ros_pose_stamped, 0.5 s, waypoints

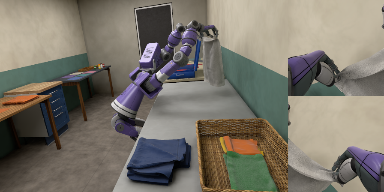R 671 -205 530, 55 4 -83, 83 0 55, 3, tips 14 41 123, 22 58 126, 4 59 126, -13 52 122. L 671 7 532, 56 0 -83, -83 0 -56, 0, tips 17 -43 123, 21 -60 126, 4 -56 125, -13 -53 121. Base. Camera -287 -1778 608, 19 94 -28, 97 -23 -12
right_pose: {position: {x: 0.6709, y: -0.2050, z: 0.5304}, orientation: {x: 0.675, y: 0.679, z: 0.217, w: 0.192}}
right_gripper: {position: 0.0030}
right_thumb: {thumb_x: 0.0137, thumb_y: 0.0407, thumb_z: 0.1227}
right_index: {index_x: 0.0219, index_y: 0.0580, index_z: 0.1258}
right_middle: {middle_x: 0.0037, middle_y: 0.0594, middle_z: 0.1261}
right_ring: {ring_x: -0.0128, ring_y: 0.0517, ring_z: 0.1220}
left_pose: {position: {x: 0.6707, y: 0.0065, z: 0.5319}, orientation: {x: -0.677, y: 0.676, z: -0.208, w: 0.205}}
left_gripper: {position: 0.0000}
left_thumb: {thumb_x: 0.0173, thumb_y: -0.0432, thumb_z: 0.1227}
left_index: {index_x: 0.0208, index_y: -0.0603, index_z: 0.1261}
left_middle: {middle_x: 0.0041, middle_y: -0.0561, middle_z: 0.1247}
left_ring: {ring_x: -0.0125, ring_y: -0.0526, ring_z: 0.1215}
base: {forward: 0.0000, left: 0.0000, turn_left: 0.000}

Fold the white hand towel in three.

right_pose: {position: {x: 0.6702, y: -0.2052, z: 0.5309}, orientation: {x: 0.675, y: 0.679, z: 0.217, w: 0.192}}
right_gripper: {position: 0.0000}
right_thumb: {thumb_x: 0.0174, thumb_y: 0.0591, thumb_z: 0.1149}
right_index: {index_x: 0.0204, index_y: 0.0440, index_z: 0.1202}
right_middle: {middle_x: 0.0047, middle_y: 0.0504, middle_z: 0.1221}
right_ring: {ring_x: -0.0127, ring_y: 0.0522, ring_z: 0.1219}
left_pose: {position: {x: 0.6698, y: 0.0062, z: 0.5324}, orientation: {x: -0.676, y: 0.676, z: -0.209, w: 0.206}}
left_thumb: {thumb_x: 0.0173, thumb_y: -0.0596, thumb_z: 0.1157}
left_index: {index_x: 0.0200, index_y: -0.0445, index_z: 0.1201}
left_middle: {middle_x: 0.0043, middle_y: -0.0517, middle_z: 0.1222}
left_ring: {ring_x: -0.0125, ring_y: -0.0516, ring_z: 0.1215}
base: {forward: -0.0527, left: -0.0748, turn_left: -0.235}
